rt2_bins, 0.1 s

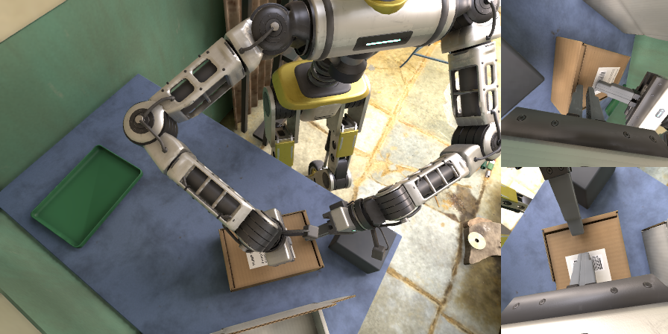R 402 -233 84, -1 40 -91, 100 2 0, 0. L 400 -172 89, 2 -71 -70, 2 -70 71, 8. Base. Camera 525 -372 802, -42 12 -90, 21 98 3

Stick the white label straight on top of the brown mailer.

0 128 128 131 128 128 128 254 128 128 128 128 128 128 234 128 128 128
